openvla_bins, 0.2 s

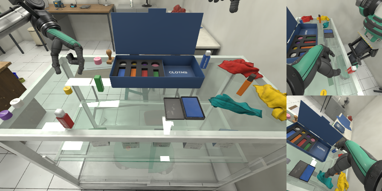R 198 -235 323, 0 70 71, 0 -71 70, 96, tips 15 -12 123, 21 106 124, 4 106 125, -13 107 122, -28 104 102. L -247 -84 433, -1 100 9, -99 0 -11, 34, tips 15 -13 124, 15 -80 125, 6 -44 75, -10 -41 66, -22 -39 60. Base. Head 0 44. Camera 414, 0 -70 -72

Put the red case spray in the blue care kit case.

128 128 128 128 128 128 255 128 128 128 128 128 128 128 128 128 128 128 128 128 128 128 126 136 131 120 143 135 91 128 128 128 128 128 128 128 128 128 128 128 128 128 128 128 128 128 128 128 128
